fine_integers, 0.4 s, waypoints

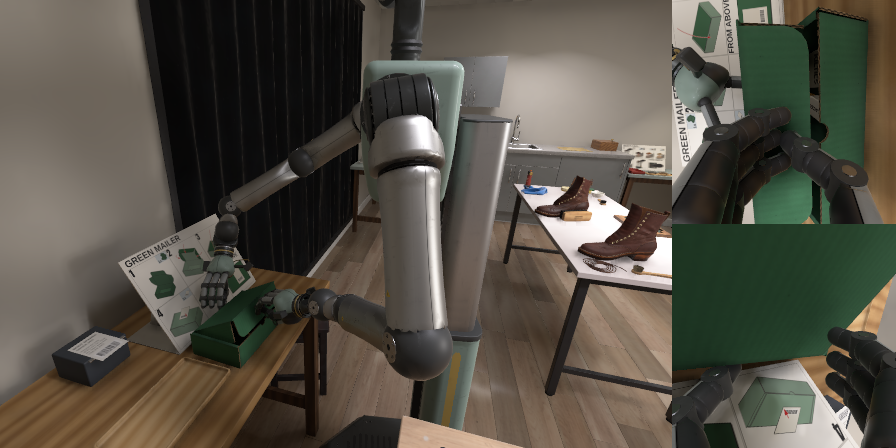R 552 -20 95, -7 66 -75, -8 75 66, 76, tips 0 -48 145, 23 46 146, 0 46 146, -23 46 147. L 394 12 117, 79 -45 -42, -36 22 -91, 0, tips 0 5 145, 23 -4 147, 0 -9 149, -23 1 144. Base. Camera 115 808 688, 9 -93 -36, -99 -11 1
55192,-1965,9533,1611,-29013,-10966,7583,0,-4797,14503,2303,4580,14620,0,4556,14644,-2303,4555,14673,39372,1196,11670,-11259,19736,-12451,0,0,528,14487,2303,-353,14656,0,-852,14856,-2303,90,14413,0,0,0

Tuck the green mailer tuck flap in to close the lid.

54865,-1864,9404,1530,-28920,-11006,7444,0,-4686,14519,2303,4611,14621,0,4588,14645,-2303,4586,14673,39669,1193,11693,-11246,19732,-12486,0,0,437,14333,2303,-270,14565,0,-352,14656,-2303,-311,14582,20,21,6
